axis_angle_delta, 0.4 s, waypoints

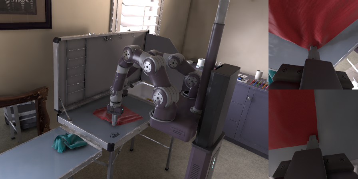R 575 -138 802, 5 0 -100, 98 -18 5, 0. L 410 119 804, -4 1 -100, -96 -27 4, 0. Base. Camera -389 1166 1580, 51 -78 -37, -81 -58 11

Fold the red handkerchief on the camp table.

right position: 0.0 -0.1 -0.2
left position: -1.1 1.8 -0.2; rotation: 0.62 0.64 0.44 0.2
base: 0.0 0.0 0.0
